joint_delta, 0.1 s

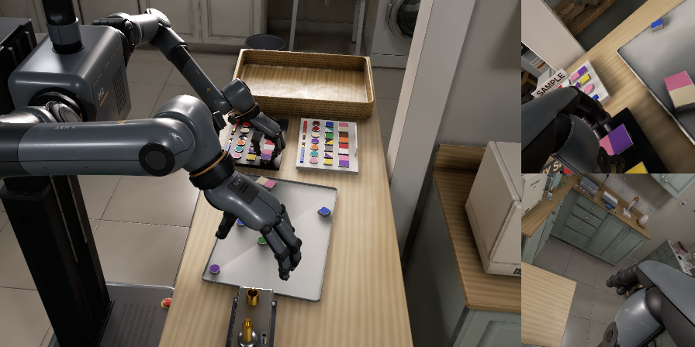R joints 40 123 -34 92 -71 63 -163, 503 -486 451, 0 0 -100, 94 -35 0, 96, tips 17 -13 122, 29 106 123, 6 107 125, -18 107 121. L joints 4 76 -42 121 24 -42 60, 482 297 34, -3 -3 -100, -100 9 3, 30, tips 17 -23 124, 26 -70 124, 6 -70 124, -13 -42 58. Torso joints 696. Base. Camera 534 -1025 1033, -4 77 -63, 100 7 2

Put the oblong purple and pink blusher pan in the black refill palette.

L502496498493501503496485t501493499i500503499m500503500r500500500 B500500500
